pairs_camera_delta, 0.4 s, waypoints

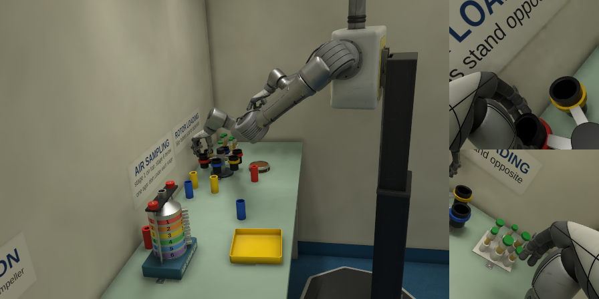R 188 -186 2085, 8 94 33, -95 -2 31, 64, tips 12 11 134, 26 91 136, 7 91 136, -11 43 71. L -105 24 1892, 7 94 34, 84 12 -52, 42, tips 14 -21 134, 26 -79 135, 7 -80 135, -12 -47 60. Base. Camera 1589, -8 -94 -33

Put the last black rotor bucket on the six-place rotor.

R: position x=+0 y=+0 z=+0 grip=-1 thumb thumb_x=+0 thumb_y=+0 thumb_z=+0 index index_x=+0 index_y=+0 index_z=+0 middle middle_x=+0 middle_y=+0 middle_z=+0 ring ring_x=+0 ring_y=+0 ring_z=-1 | L: position x=+1 y=+10 z=+3 rotation rx=+0.4 ry=-0.1 rz=+0.0 grip=-15 thumb thumb_x=-3 thumb_y=-18 thumb_z=-4 index index_x=-1 index_y=+9 index_z=-1 middle middle_x=+0 middle_y=+10 middle_z=-2 ring ring_x=+0 ring_y=+0 ring_z=+0 | base forward=+0 left=+0 turn_left=+0.0
